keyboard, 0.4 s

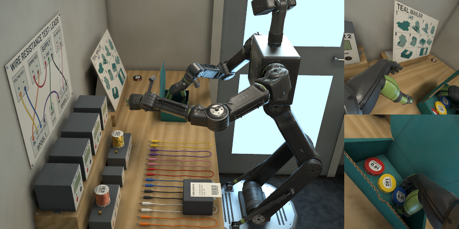R 25 1032 1787, -1 99 10, -98 1 -19, 48, tips 15 16 124, 21 78 125, 3 79 126, -13 71 122, -28 73 109. L -140 883 1548, 25 62 74, 95 -1 -31, 84, tips 15 3 125, 21 -96 126, 4 -96 126, -13 -97 122, -27 -97 106. Base. Camera 1051, 0 53 85, 100 0 0

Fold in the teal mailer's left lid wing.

R> f9 x15 L> x1
